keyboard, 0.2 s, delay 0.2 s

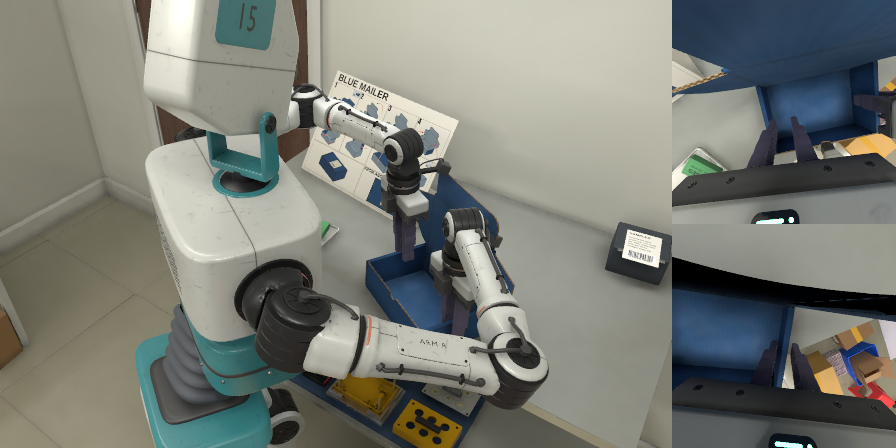R 241 905 816, 3 100 -7, 41 -8 -91, 26. L 156 840 995, 8 100 -2, 36 -5 -93, 26. Base. Camera 951, 0 61 79, 100 -1 0

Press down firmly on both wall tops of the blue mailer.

R> d5 r4 s8 i1 L> a3 f7 w9
